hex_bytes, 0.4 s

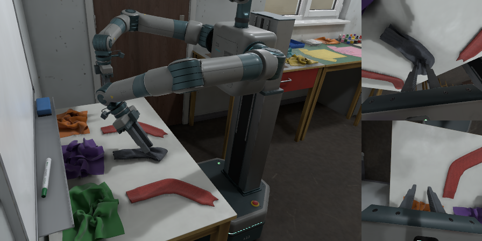R -329 585 1240, 0 100 0, 43 0 -90, 38. L -101 650 921, 57 81 -13, 21 0 98, 29. Base. Camera 1469, 2 49 87, 100 -5 0

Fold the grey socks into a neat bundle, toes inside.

800800800800800800B3F80B805807800800800A8C800800800
